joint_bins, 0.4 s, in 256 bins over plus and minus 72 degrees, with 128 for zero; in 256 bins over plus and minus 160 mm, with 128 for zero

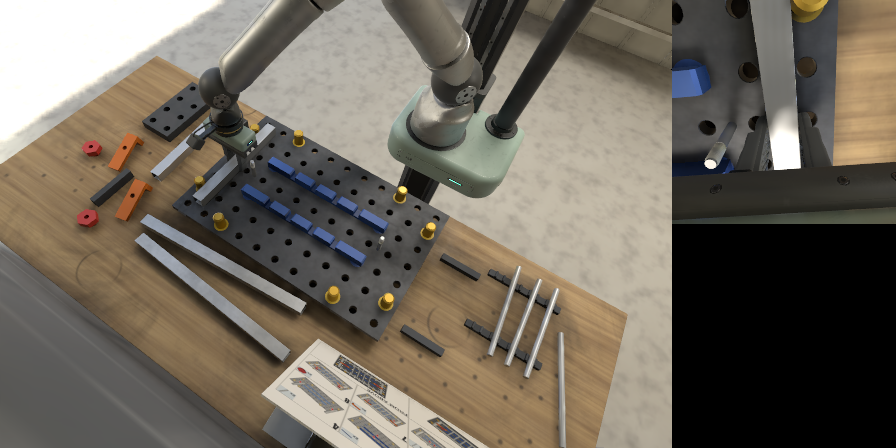R joints 42 35 0 99 0 46 -41, 440 -359 56, 1 0 -100, -2 -100 0, 25. Torso joints 520. Base. Camera 838 110 807, -45 -21 -87, -52 85 7

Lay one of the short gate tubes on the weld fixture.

128 128 128 128 128 128 128 92 128 128 128 128
